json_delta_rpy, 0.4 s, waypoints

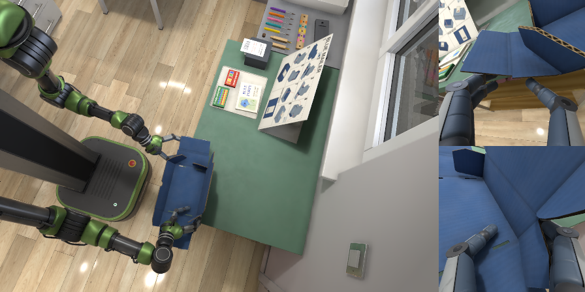R 654 -62 788, 48 74 -47, 87 -34 35, 48, tips 0 -33 146, 12 32 146, -12 32 146. L 501 193 767, 87 24 -42, 0 -87 -50, 46, tips 0 32 145, 12 -31 147, -12 -31 147. Base. Camera 738 -102 1995, -5 28 -96, 95 29 3

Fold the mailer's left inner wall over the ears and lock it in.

{"right": {"position": {"x": -2.5, "y": 1.4, "z": -18.0}, "rotation": {"roll": -1.4, "pitch": -0.1, "yaw": -0.3}, "grip": 0.59, "thumb": {"thumb_x": 0.0, "thumb_y": -27.0, "thumb_z": -1.0}, "index": {"index_x": 0.0, "index_y": -0.5, "index_z": 0.3}, "middle": {"middle_x": 0.0, "middle_y": -0.4, "middle_z": 0.6}}, "left": {"position": {"x": -8.4, "y": -23.5, "z": 35.0}, "rotation": {"roll": 9.7, "pitch": 11.6, "yaw": -19.6}, "thumb": {"thumb_x": 0.0, "thumb_y": 0.3, "thumb_z": -0.2}, "middle": {"middle_x": 0.0, "middle_y": -0.7, "middle_z": -0.1}}, "base": {"forward": -0.3, "left": 0.3, "turn_left": 0.0}}
